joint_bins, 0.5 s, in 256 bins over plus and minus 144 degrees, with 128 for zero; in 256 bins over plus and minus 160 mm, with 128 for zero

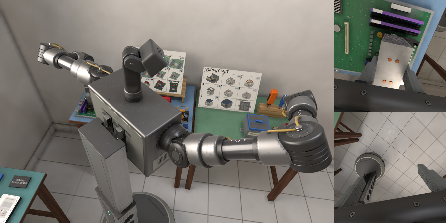R joints -15 130 15 114 -69 33 131, 400 -489 1321, 0 0 -100, 0 -100 0, 110. L joints 90 107 -125 106 -57 -9 -145, 176 641 982, -1 0 -100, -78 -62 1, 48. Torso joints 931. Base. Camera -340 -548 2129, 50 47 -73, 72 -69 4

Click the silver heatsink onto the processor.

128 128 128 128 128 128 128 255 126 126 126 127 132 129 128 88 127 128 128 128
